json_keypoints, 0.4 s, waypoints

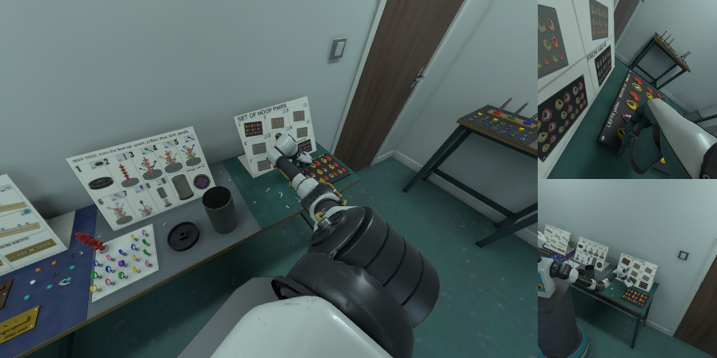R 365 -666 24, 0 0 -100, -41 -91 0, 0, tips 18 37 106, 19 54 108, 7 43 68, -10 42 60, -22 40 54. Base. Head -48 47. Camera 48 -66 663, 45 -51 -74, -75 -66 0
{"arm": {"points": [365.2, -666.0, 143.5, 368.9, -656.7, 23.5, 360.7, -674.9, 23.5], "thumb": [17.9, 36.6, 106.5], "index": [18.8, 53.8, 108.0], "middle": [6.8, 43.4, 67.9], "ring": [-9.7, 41.9, 60.2], "little": [-21.6, 40.0, 54.5]}, "base": [0.0, 0.0, 0.000], "head": [-0.846, 0.819]}

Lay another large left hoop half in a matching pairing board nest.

{"arm": {"points": [361.6, -667.2, 132.7, 366.0, -657.0, 12.8, 357.8, -675.7, 12.6], "thumb": [18.6, 39.4, 105.2], "index": [19.2, 51.6, 106.8], "middle": [6.8, 43.4, 68.1], "ring": [-9.7, 41.9, 60.3], "little": [-21.2, 40.0, 53.9]}, "base": [-0.1, 0.1, 0.000]}
